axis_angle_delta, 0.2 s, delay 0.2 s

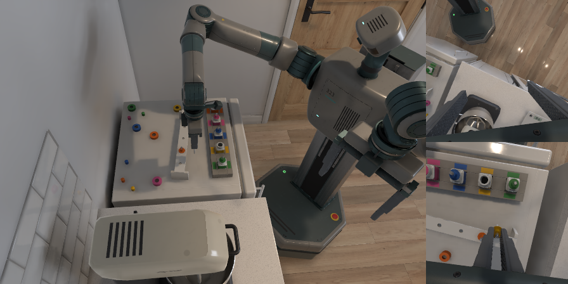R 573 -295 1003, 1 0 -100, 56 83 0, 14. L 538 234 1351, 0 0 -100, 0 100 0, 128. Base. Camera 993 278 1940, -41 -45 -79, -77 64 3

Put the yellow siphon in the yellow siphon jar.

right position: -10.3 1.7 -0.1; rotation: 0.28 0.96 0.01 0.7; gripper: 0.7
left rotation: 0.04 -1.00 -0.01 0.1
base: 0.0 0.0 0.0
